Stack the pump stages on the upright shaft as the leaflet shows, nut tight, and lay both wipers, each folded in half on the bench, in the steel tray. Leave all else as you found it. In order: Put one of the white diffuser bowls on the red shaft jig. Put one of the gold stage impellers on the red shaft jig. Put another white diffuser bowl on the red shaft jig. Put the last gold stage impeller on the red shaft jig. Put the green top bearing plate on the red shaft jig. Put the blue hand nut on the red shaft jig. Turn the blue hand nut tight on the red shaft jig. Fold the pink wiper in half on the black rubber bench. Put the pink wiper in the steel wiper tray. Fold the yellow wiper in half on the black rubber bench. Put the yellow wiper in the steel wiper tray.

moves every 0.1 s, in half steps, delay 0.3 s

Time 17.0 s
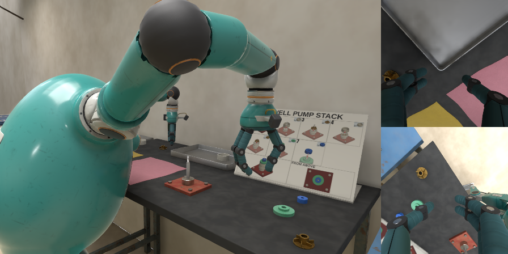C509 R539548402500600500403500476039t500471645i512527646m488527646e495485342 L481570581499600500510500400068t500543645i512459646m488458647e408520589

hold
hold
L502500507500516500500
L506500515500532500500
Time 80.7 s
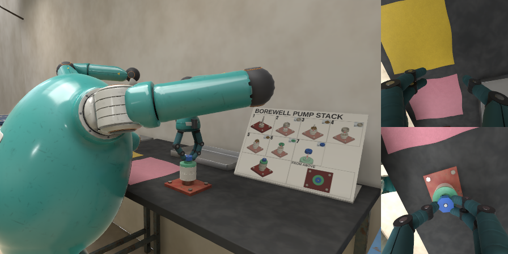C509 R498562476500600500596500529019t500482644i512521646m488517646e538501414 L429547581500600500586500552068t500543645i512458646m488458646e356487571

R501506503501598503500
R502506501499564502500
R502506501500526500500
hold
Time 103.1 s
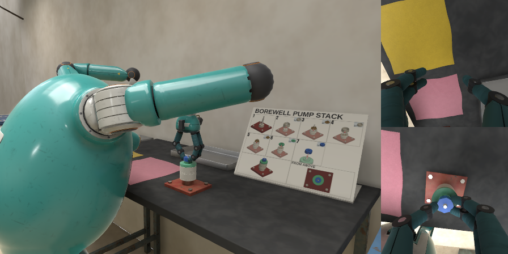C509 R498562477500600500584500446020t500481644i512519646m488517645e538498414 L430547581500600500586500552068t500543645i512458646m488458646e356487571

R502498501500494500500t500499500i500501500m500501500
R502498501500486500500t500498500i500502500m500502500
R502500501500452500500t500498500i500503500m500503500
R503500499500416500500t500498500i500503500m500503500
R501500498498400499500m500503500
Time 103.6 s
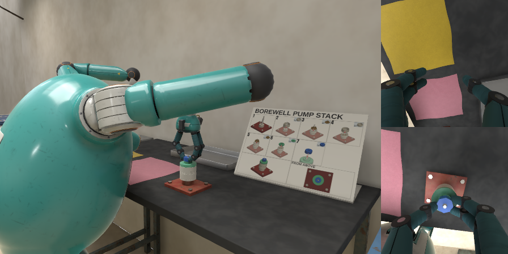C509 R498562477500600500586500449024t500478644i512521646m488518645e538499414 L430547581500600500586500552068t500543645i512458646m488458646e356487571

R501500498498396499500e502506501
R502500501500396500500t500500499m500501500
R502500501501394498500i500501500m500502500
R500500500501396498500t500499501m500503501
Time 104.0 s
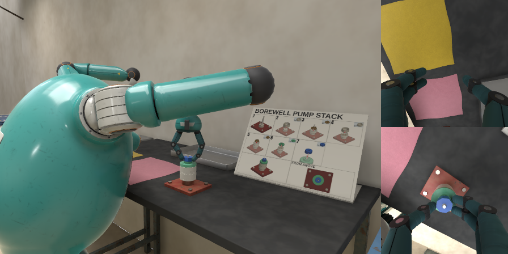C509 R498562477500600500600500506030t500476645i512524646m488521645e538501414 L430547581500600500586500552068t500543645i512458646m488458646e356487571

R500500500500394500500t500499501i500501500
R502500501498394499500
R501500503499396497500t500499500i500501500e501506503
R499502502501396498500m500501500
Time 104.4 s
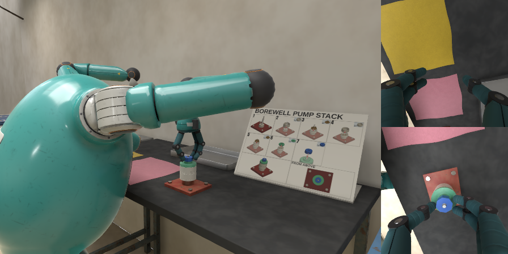C509 R499562477500600500558500581032t500475645i512525646m488524646e539504414 L430547581500600500586500552068t500543645i512458646m488458646e356487571

R500502500500396500500
R500500500498394499500m500501500
R499498502501394498500
R499500502501396498500e499502502
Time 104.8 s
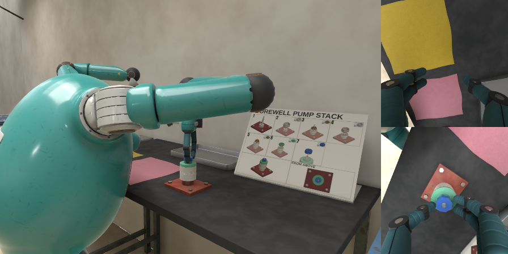C509 R499562477500600500494500600034t500474645i512525646m488525646e539506414 L430547581500600500586500552068t500543645i512458646m488458646e356487571

R500500500500396500500t500499500
R500500500498396499500
R497502501499394497500
R497500501501394498500
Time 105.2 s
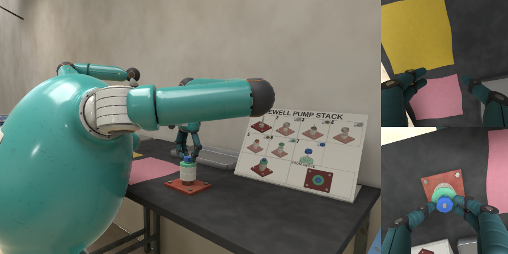C509 R499562477500600500420500560034t500474645i512525646m488525646e539507414 L430547581500600500586500552068t500543645i512458646m488458646e356487571

R498500499500394500500
R500500500500396500500
R500500500501396498500
R498500499499396497500e501504503
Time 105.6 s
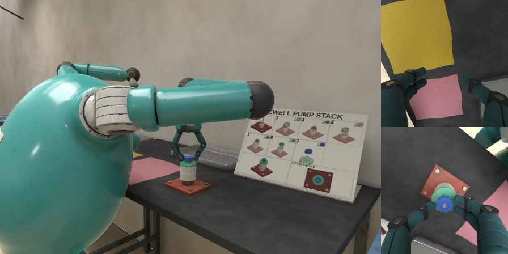C509 R498562477500600500401500486035t500473645i512525646m488525646e539510415 L430547581500600500586500552068t500543645i512458646m488458646e356487571

R498500499499396497500
R500500500500394500500
R500500500500394500500
R499500497500396500500
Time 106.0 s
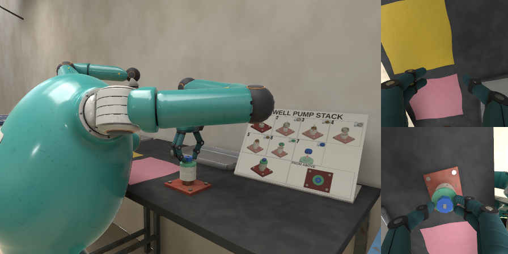C509 R498562477500600500432500427035t500473645i512525646m488525646e540512416 L430547581500600500586500552068t500543645i512458646m488458646e356487571

R499500497501402498500
R500500500501438498500
R500500500500478500500
R500500500500496500500
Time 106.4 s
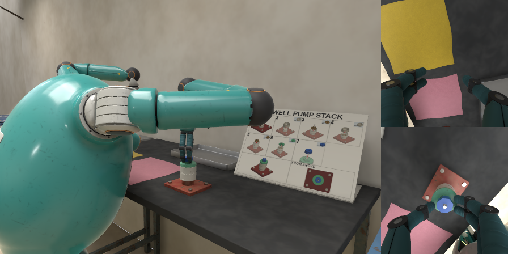C509 R498562477500600500511500401035t500473645i512525646m488525646e540515416 L430547581500600500586500552068t500543645i512458646m488458646e356487571

hold
Rt500503500i500496500m500496500
R500500500500502500500t500511500i500488500m500489500
R500500500500504500500m500489500
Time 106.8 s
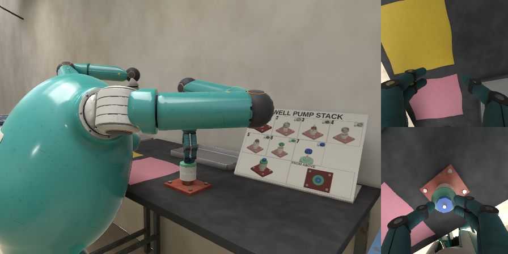C509 R498562477500600500521500402035t500473645i512525646m488525646e540515416 L430547581500600500586500552068t500543645i512458646m488458646e356487571

R500500500500508500500i500497500m500494500
R500500500500518500500t500510495i500492496m500495497e500490500
R502502501499552502500t500523489i500482492m500485493
R502500501499588502500t500531482i500474488m500477489
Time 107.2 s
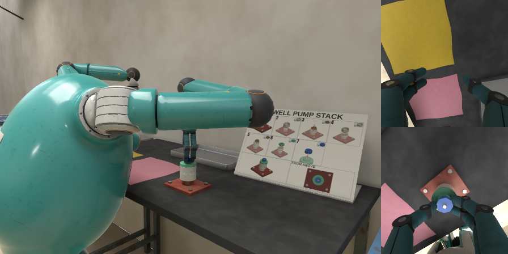C509 R498562477500600500518500402023t500478646i512520648m488518647e540515416 L430547581500600500586500552068t500543645i512458646m488458646e356487571

R502498501500606500500i500475489m500479490
R503498499500610500500t500532483i500473488m500477490
R503498499500610500500
R503498499499610502500t500531484e499484496
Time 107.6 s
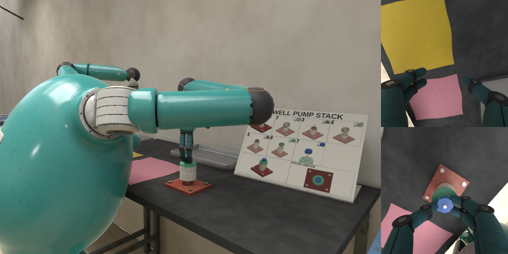C509 R498563477500600500464500407020t500481644i512519646m488517646e540513416 L430547581500600500586500552068t500543645i512458646m488458646e356487571

R501498498502610501500
R501498498502610501500
R501498498499610502500
R501498498499610502500
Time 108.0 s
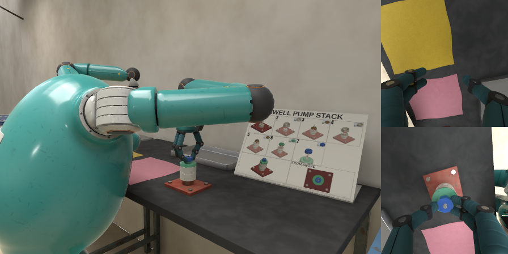C509 R499563477500600500404500472020t500481644i512519646m488516646e540511415 L430547581500600500586500552068t500543645i512458646m488458646e356487571

R501498498500610500500
R501498498500608500500e499484497
R500498500500610500500
R500498500502610501500
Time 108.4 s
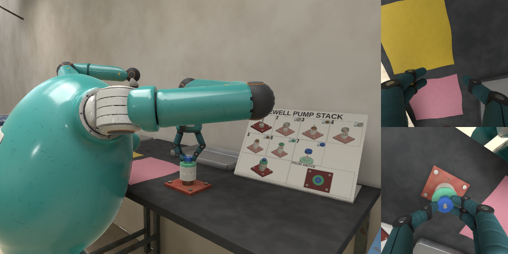C509 R499563477500600500414500550020t500481644i512519646m488517646e539509415 L430547581500600500586500552068t500543645i512458646m488458646e356487571

R500498500502610501500
R500498500500608500500e499486497
R500498500499610502500
R500498500501610503500
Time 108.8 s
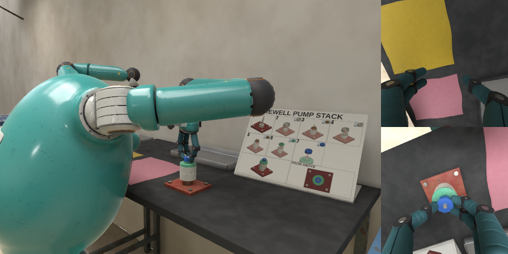C509 R499563477500600500467500595020t500481644i512519646m488516646e539507414 L430547581500600500586500552068t500543645i512458646m488458646e356487571

R499498502502608501500
R499498502500608500500e497480503
R499498502500610500500
R499498502500608500500
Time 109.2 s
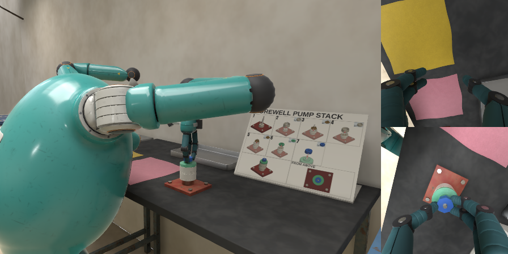C509 R499563477500600500546500589020t500481644i512519646m488516646e539505414 L430547581500600500586500552068t500543645i512458646m488458646e356487571

R501498503502594501500
R501498503502574501500
R501498503500544500500
hold
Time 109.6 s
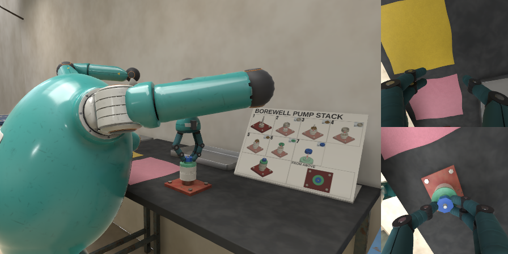C509 R498563477500600500596500526020t500481644i512519646m488516646e539502414 L430547581500600500586500552068t500543645i512458646m488458646e356487571

hold
hold
R502498501502530501500
R501498503502558501500
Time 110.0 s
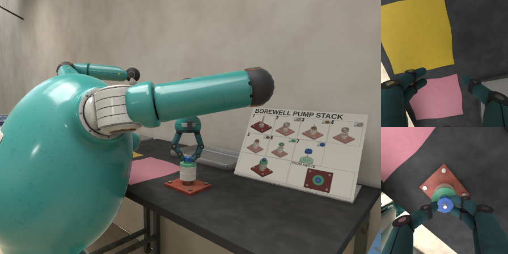C509 R498563477500600500599500514020t500481644i512519646m488517646e539501414 L430547581500600500586500552068t500543645i512458646m488458646e356487571

R501498503500562500500
R502498501500550500500
R504498501500530500500
hold
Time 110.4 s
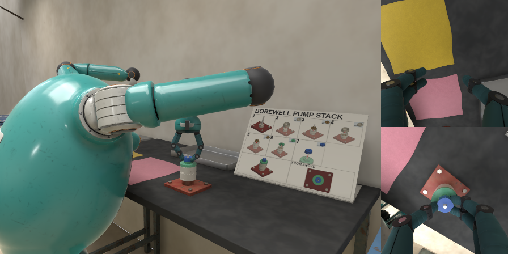C509 R498563477500600500599500483020t500481644i512519646m488517646e538501414 L430547581500600500586500552068t500543645i512458646m488458646e356487571

hold
Rt500524489i500479492m500482493 L505502497t500495500i500505500m500504500
R504494501500500500500t500509497i500493498m500494498 L512506496m500505500
R503472503500496500500t500499500i500501500m500501500e496478499 L517510493t500495500i500505500m500505500
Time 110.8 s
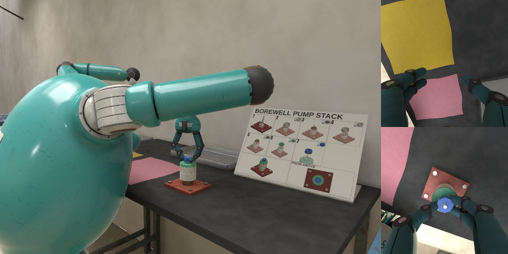C509 R498563477500600500596500472020t500480644i512519646m488517646e538500414 L429547581500600500586500552068t500543645i512458646m488458646e356487571

R502448507500488500500t500498500i500502500m500502500 L518510491t500499500i500501500m500501500
R503446518500466500500t500498500i500503500m500503500 L520510492t500492500i500506500m500506500
R503468524500446500500t500489500i500511500m500512500 L522514490t500498500i500503500m500503500
R503486530500436500500t500486500i500515500m500516500 L527516490t500493500i500506500m500506500
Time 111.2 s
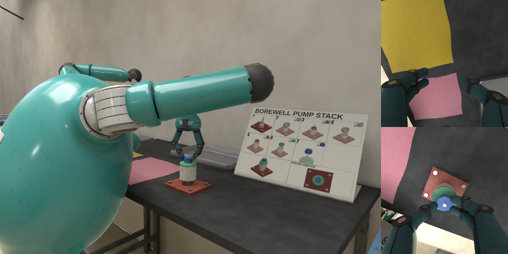C509 R498557477500600500597500476022t500479645i512519646m488517646e538497414 L433549580500600500585500552059t500538645i512462646m488462646e358488573

R503494530500432500500t500489500i500512500 L527516488500502500500t500502500i500500501m500500501
R503498530500432500500t500494500 L527516488i500499500m500499500
R503500530501432498500i500503500m500504500 L526516485
R503500530501432498500 L525516487
